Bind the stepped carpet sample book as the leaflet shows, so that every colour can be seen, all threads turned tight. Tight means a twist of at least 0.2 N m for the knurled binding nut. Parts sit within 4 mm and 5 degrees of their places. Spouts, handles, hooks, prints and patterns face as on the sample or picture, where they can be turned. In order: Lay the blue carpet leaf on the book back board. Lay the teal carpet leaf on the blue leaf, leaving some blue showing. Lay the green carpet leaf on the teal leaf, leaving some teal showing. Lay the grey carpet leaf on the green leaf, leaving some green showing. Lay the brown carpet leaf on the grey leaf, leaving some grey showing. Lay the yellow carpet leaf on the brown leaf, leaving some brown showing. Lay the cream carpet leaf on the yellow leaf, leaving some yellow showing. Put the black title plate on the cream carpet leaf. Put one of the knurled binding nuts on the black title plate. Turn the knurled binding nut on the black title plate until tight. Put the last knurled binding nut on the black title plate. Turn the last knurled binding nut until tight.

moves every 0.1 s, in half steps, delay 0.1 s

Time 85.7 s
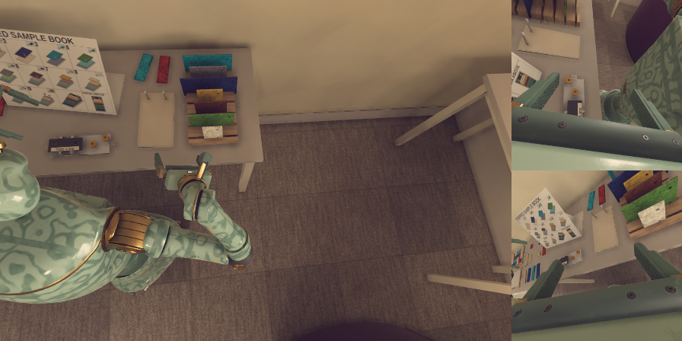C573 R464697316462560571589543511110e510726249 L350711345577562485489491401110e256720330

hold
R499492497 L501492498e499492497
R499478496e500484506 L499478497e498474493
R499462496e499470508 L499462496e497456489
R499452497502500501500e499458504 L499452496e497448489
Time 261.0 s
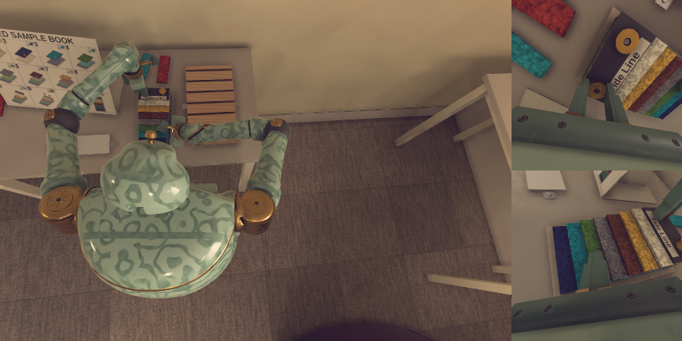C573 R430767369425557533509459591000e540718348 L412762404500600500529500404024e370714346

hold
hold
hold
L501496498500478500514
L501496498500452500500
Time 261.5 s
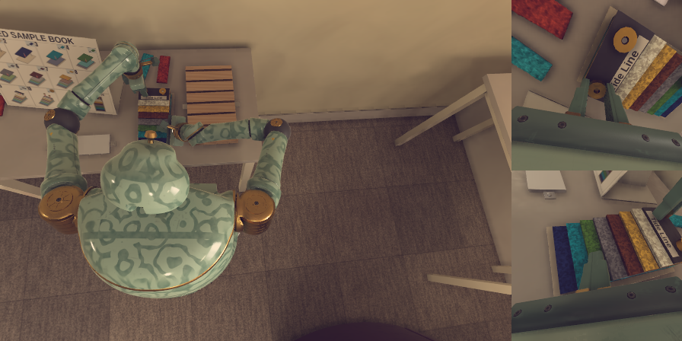C573 R430767369425557533509459591000e540717348 L412762404500600500529500404025e370714346

L498498499500424500500
L498500499498404499500
L500500500498396499500
L501500498498394499500
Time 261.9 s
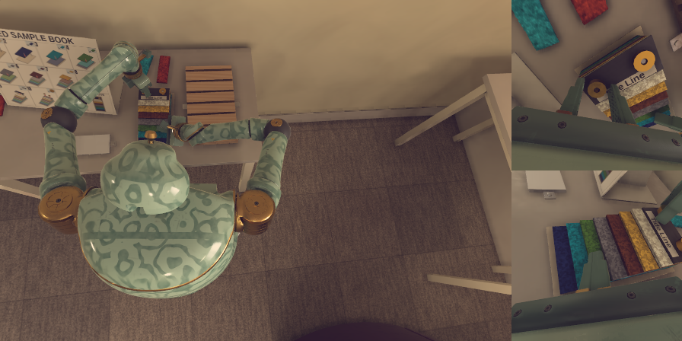C573 R430767369425557533509459591000e540718348 L412761404500600500579500438038e369712346

L501500498498394499500
L500498500498394499500
L500500500497394501500
L500498500497394501500
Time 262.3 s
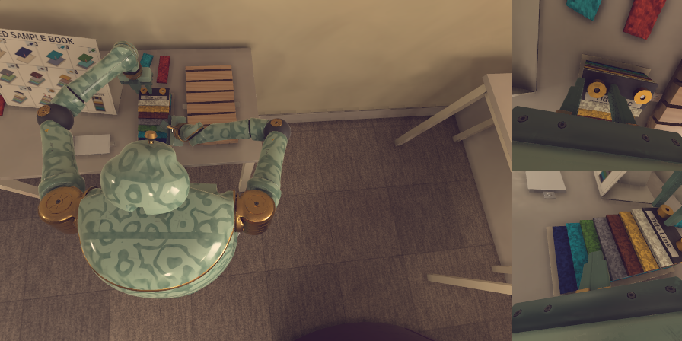C573 R430767369425557533509459591000e540718348 L412762404500600500599500513038e368709347

L501498498500394500500
L501498498500394500500e495476503
L501500498498394499500
L500498500498394499500
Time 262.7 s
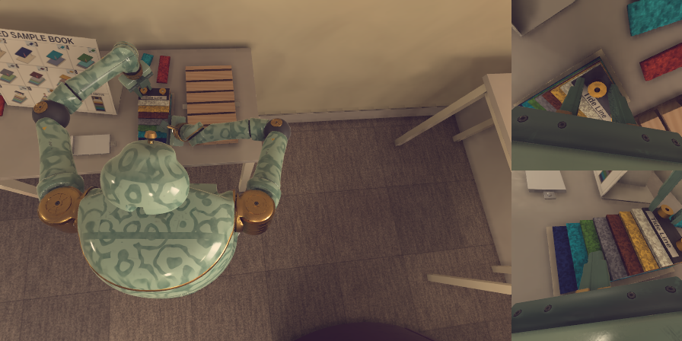C573 R430767369425557533509459591000e540718348 L412761404500600500559500581038e368705347

L500500500498394499500
L500500500498394499500
L498500499498394499500
L500498500498394499500
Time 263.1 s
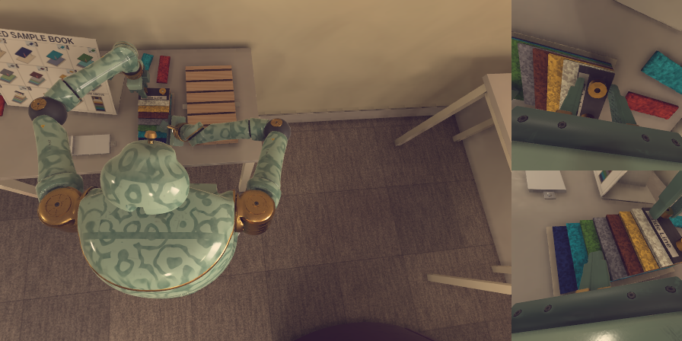C573 R430767369425557533509459591000e540718347 L412762404500600500483500599038e367701348

L501498498498394499500
L501498498497394501500
L500500500497394501500
L500498500500394500500e503474503
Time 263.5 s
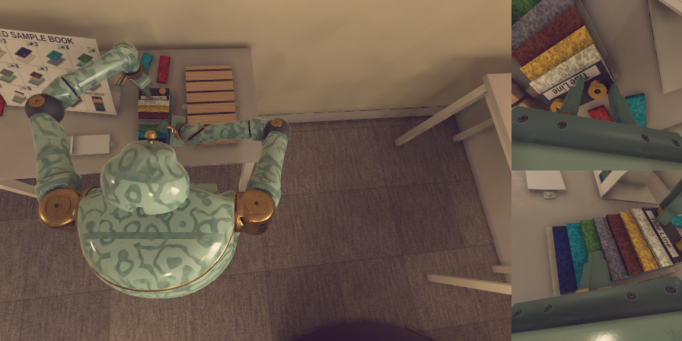C573 R430767369425557533509459591000e540718347 L412761404500600500418500557038e367697348

L501498498500394500500
L500498500498394499500
L500500500498394499500
L500500500498394499500
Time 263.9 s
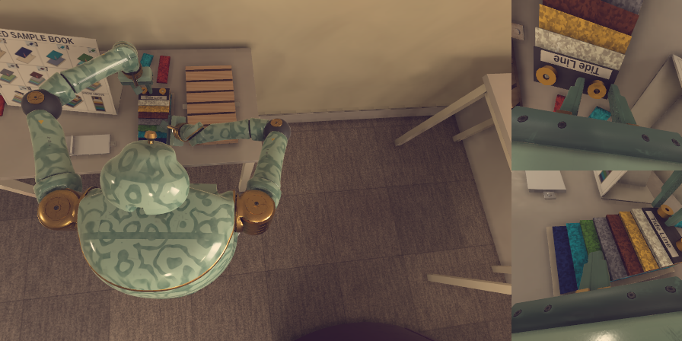C573 R430767369425557533509459591000e540717347 L412761404500600500402500480038e368692348

L501498498500394500500
L501498498500394500500
L500500500498394499500
L500500500498394499500e510472501
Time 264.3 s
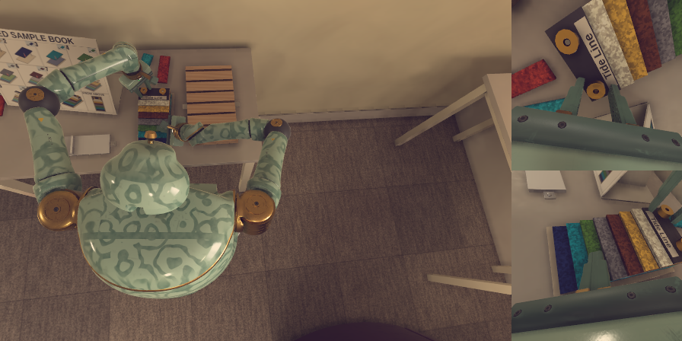C573 R430767369425557533509459591000e540717347 L412761404500600500446500416038e369688349

L500500500500394500500
L501498498500402500500
L501498498498438499500
L500498500500478500500
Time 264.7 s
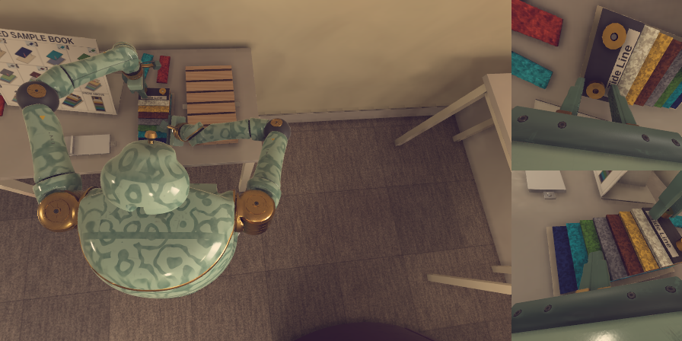C573 R430767369425557533509459591000e540718348 L412762404500600500517500401038e371683349

hold
hold
L500498500500500500462
L500498500500508500500
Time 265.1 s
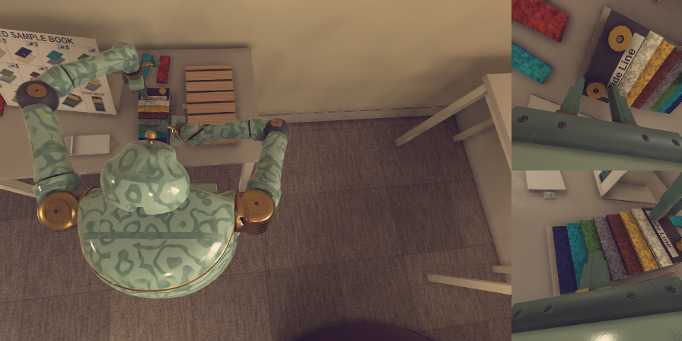C573 R430767369425557533509459591000e540718348 L412761404500600500521500402033e372682349

L501498498500546500500
L501498498500588500500
L501498498500608500500
L500498500500610500500
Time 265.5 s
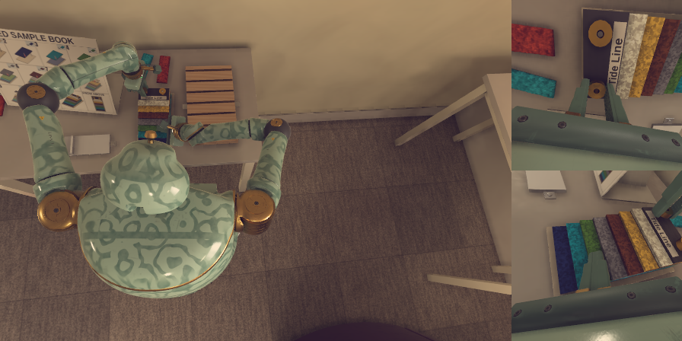C573 R430767369425557533509459591000e540718348 L412761404500600500477500403024e371684349

L500498500502608501500
L500498500503610499500
L500498500503610499500e492514498
L502498501503610499500
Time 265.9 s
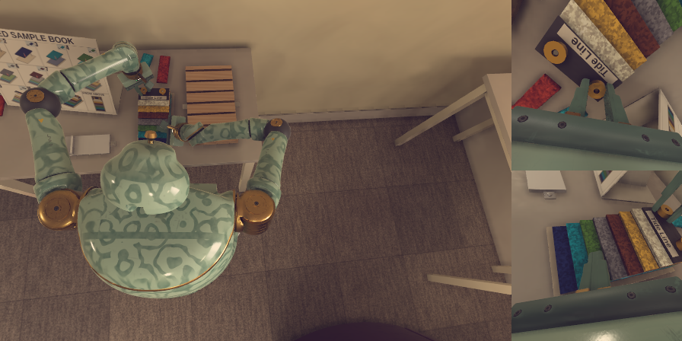C573 R430767369425557533509459591000e540717348 L412761404500600500413500451024e369690349

L502498501503610499500
L502498501503610499500
L502498501503610499500
L502498501502610501500
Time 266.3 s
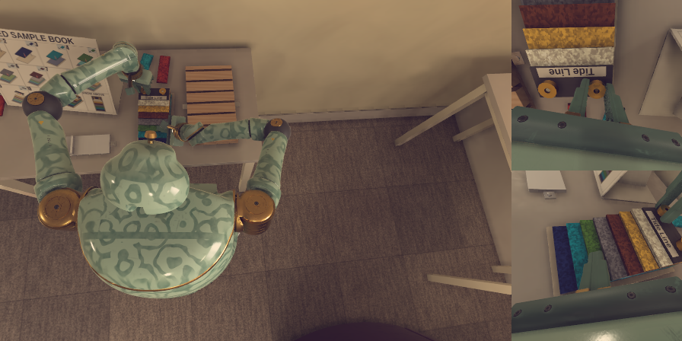C573 R430767369425557533509459591000e540717348 L412762404500600500402500521024e368694348

L500498500502610501500
L500498500503610499500
L501498498503610499500
L501496498502610501500
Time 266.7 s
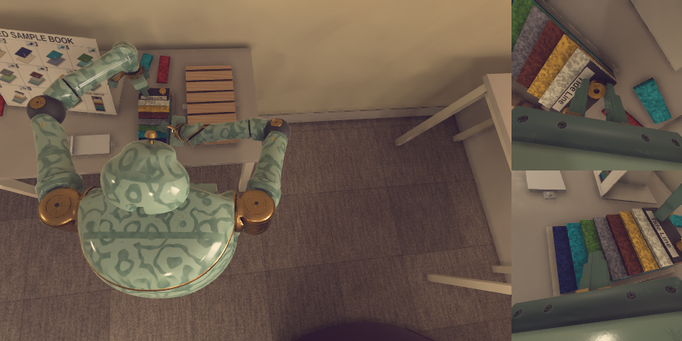C573 R430767369425557533509459591000e540717348 L412762404500600500450500586024e367699348

L501496498502608501500
L503498499502610501500e501512498
L503498499503610499500
L503498499503610499500
